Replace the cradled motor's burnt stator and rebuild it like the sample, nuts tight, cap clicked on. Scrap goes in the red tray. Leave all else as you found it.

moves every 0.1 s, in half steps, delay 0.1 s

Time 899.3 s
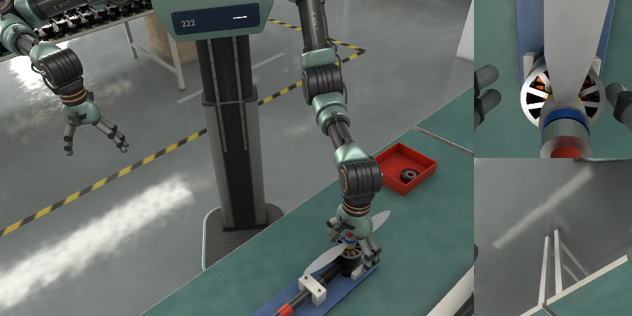C539 R394639443500600500600500504126t500425646i512574647m488574647e341568501 L552686387500600497441503581091t500555645i512446647m488446647e546620469

L501412506
L502410502
L502422500502500500500
L502438500504500501500
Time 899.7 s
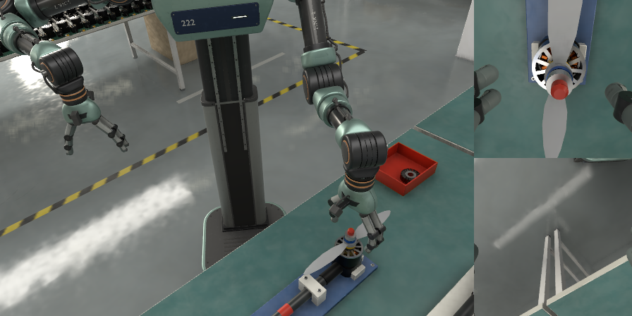C539 R394639443500600500600500504126t500425646i512574647m488574647e341568501 L552668388500600497441503581091t500555645i512446647m488446647e547620468

L501460506506500501500
L501478513508500502500
L501492516
hold
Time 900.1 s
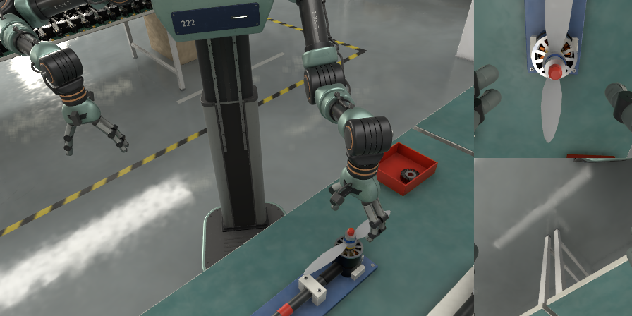C539 R394639443500600500600500504126t500425646i512574647m488574647e341568501 L552663389499600501441499581091t500555645i512446647m488446647e547619467

L501500506502500500500
L502500502
hold
hold
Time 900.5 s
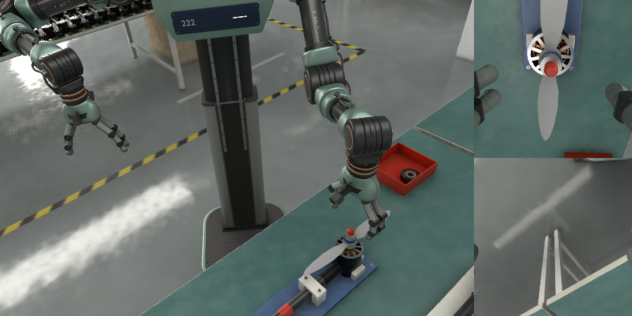C539 R394639443500600500600500504126t500425646i512574647m488574647e341568501 L552663390499600502441498581091t500555645i512446647m488446647e547619467

hold
hold
hold
hold
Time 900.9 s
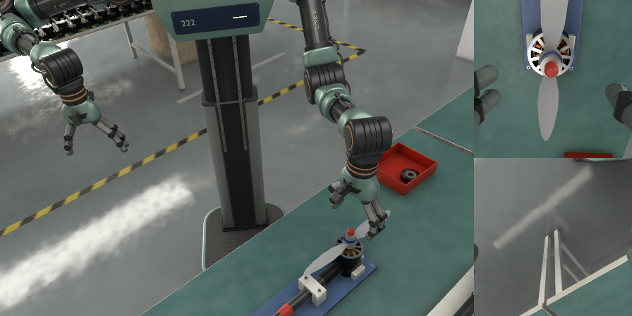C539 R394639443500600500600500504126t500425646i512574647m488574647e341568501 L552663390499600502441498581091t500555645i512446647m488446647e547619467

hold
hold
hold
hold
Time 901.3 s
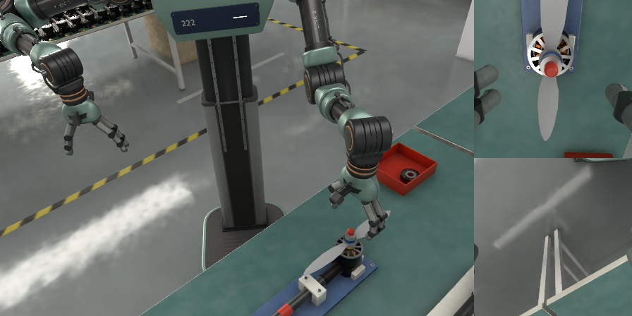C539 R394639443500600500600500504126t500425646i512574647m488574647e341568501 L552663390499600502441498581091t500555645i512446647m488446647e547619467

done
